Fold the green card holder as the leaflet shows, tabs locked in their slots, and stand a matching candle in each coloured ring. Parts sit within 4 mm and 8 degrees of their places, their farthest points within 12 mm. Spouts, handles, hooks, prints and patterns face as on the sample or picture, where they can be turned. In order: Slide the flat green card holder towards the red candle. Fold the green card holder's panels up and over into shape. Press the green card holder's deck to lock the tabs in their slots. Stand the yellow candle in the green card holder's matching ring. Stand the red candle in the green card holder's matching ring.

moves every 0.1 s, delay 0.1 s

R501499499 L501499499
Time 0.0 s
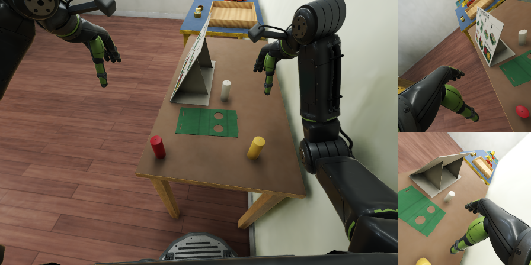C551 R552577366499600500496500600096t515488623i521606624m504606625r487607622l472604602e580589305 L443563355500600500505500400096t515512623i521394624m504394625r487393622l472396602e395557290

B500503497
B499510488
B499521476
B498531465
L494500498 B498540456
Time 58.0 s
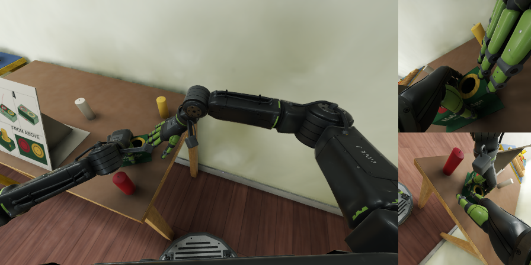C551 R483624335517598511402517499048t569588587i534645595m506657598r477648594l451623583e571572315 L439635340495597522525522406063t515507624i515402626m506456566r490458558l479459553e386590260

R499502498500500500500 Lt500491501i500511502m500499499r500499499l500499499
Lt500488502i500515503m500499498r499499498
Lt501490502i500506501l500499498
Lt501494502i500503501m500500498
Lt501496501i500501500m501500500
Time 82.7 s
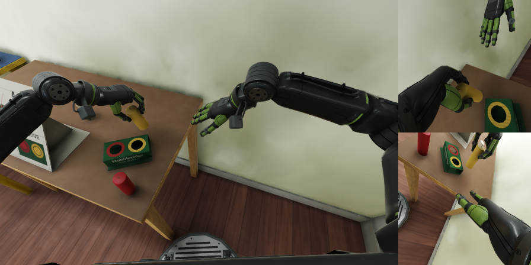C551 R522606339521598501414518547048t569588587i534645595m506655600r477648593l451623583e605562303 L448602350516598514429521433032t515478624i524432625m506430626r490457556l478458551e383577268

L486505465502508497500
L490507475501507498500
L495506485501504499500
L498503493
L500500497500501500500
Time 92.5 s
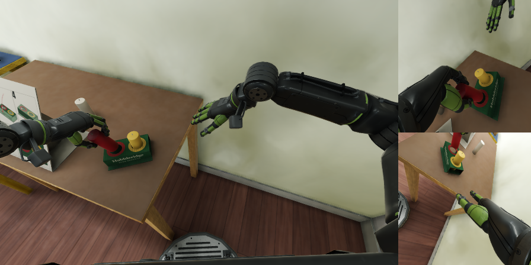C551 R522606339521598501414518547048t569588587i534645595m506655600r477648593l451623583e605562304 L425606329513597522450526417032t515479624i523433625m505431625r490458556l478458551e370549234

L502502500501500502500
L503505501503499503500
L504507500503499503500
L504506500503499503500
L503505500
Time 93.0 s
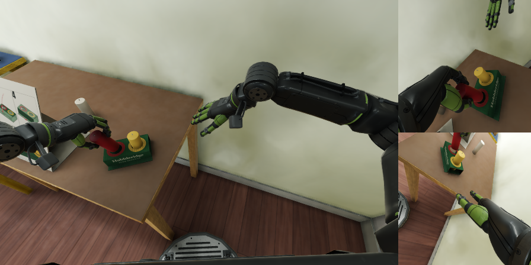C551 R522606339521598501414518547048t569588587i534645595m506655600r477648593l451623583e605562303 L426608330510596525450526418032t515479624i523433625m505431625r490458556l478458551e370551235

L501505499
L500504497
L500504497
L502505501497500502500
L504506505494500504500
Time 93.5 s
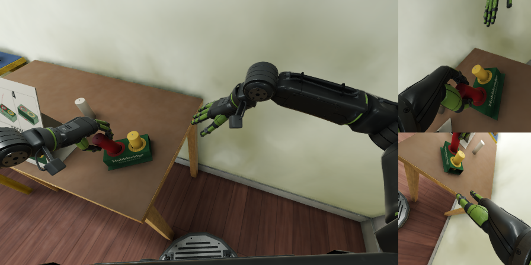C551 R522606339521598501414518547048t569588587i534645595m506655600r477648593l451623583e605562303 L426612330508596527450527418032t515479624i523433625m505431625r490458556l478458551e370552235

L506509508490500507500t500474493i499511497r500499500e504529521
L507513510487501509500
L507514508489501507500
L505513505492500505500
L502510501496500503500
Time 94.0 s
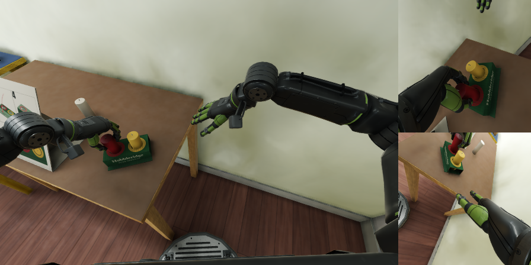C551 R522606339521598501414518547048t569588587i534645595m506655600r477648593l451623583e605562303 L428619333498600508447506415032t514479624i524433625m506430625r490457556l478458551e373567246

L501507499
hold
hold
L501501499
hold
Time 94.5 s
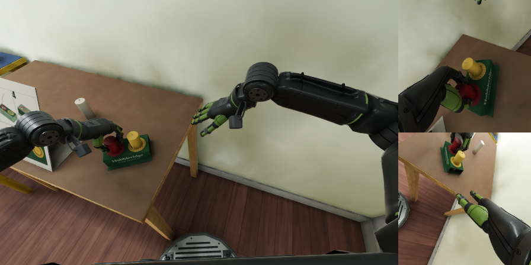C551 R522606339521598501414518547048t569588587i534645595m506655600r477648593l451623583e605562304 L428622334495600505447502415032t514478624i524433625m506430625r490457556l478458551e374570249

Lt502481495i499508498m500511496
L501500499t501493499i500503499m500504499
L501499499t500501500i500499500m500499500
Lt500503500i500497500m500497500
Lt500504500i500495500m500495500
Lt501512500i500484500m500486500r500502503l501502502
Lt501510500i500487500m500489500r500501503l500501503
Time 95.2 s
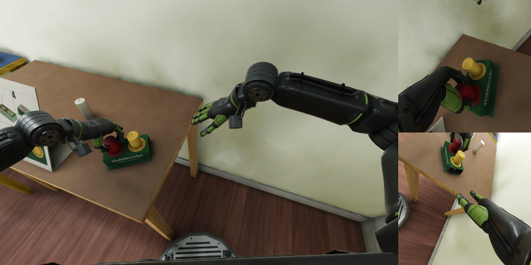C551 R522606339521598501414518547048t569588587i534645595m506655600r477648593l451623583e605562303 L428622334495600505447501415038t514482624i524430625m506427625r490457556l478458551e374570249

Lt501506500m501493500r500502507l500501504
Lr500500504l500501503
L500491499t500499500r500500504l501502504
L500480499r500500502l501502503
L500471499r500500502l501501503
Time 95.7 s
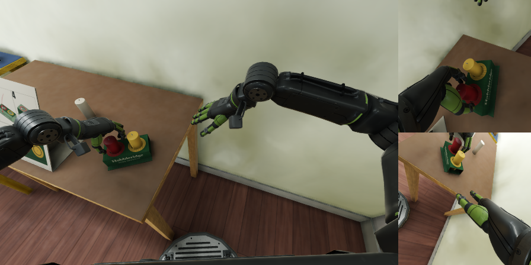C551 R522606339521598501414518547048t569588587i534645595m506655600r477648593l451623583e605562303 L428620334495600505447501415059t515490624i524417625m506417625r490459563l478461557e374569249

L498466499t500501500i500499500m500499500r500500502
L489465498t500512500i500487500m500487500
L477465498r500501501l500500501
L473470498
L478478498
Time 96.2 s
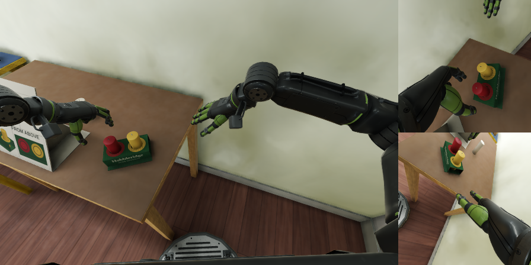C551 R522606339521598501414518547048t569588587i534645595m506655600r477648593l451623583e605562303 L421602334495600505447502415080t515500625i524405625m507405625r490459566l479461559e372562246

L487487499
L494494499
hold
hold
hold
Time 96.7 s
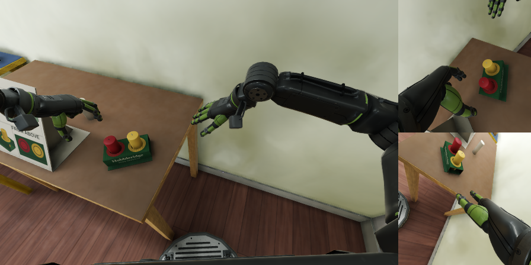C551 R522606339521598501414518547048t569588587i534645595m506655600r477648593l451623583e605562303 L415598333495600505447501415083t515502624i524404625m507404625r490460566l479461559e371558244

hold
hold
hold
hold
hold
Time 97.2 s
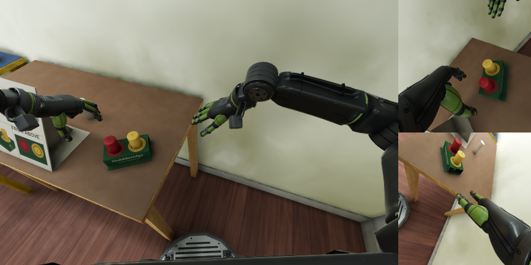C551 R522606339521598501414518547048t569588587i534645595m506655600r477648593l451623583e605562303 L415598333495600505447501415083t515502624i524404625m507404625r490460566l479461559e371558244

hold
hold
hold
hold
hold
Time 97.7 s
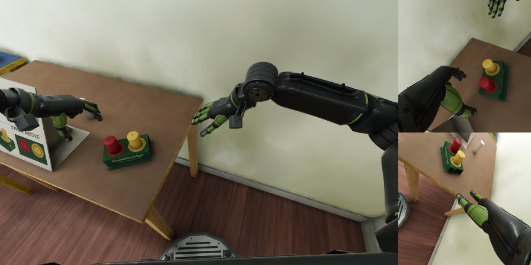C551 R522606339521598501414518547048t569588587i534645595m506655600r477648593l451623583e605562303 L415598333495600505447501415083t515502624i524404625m507404625r490460566l479461559e371558244

done
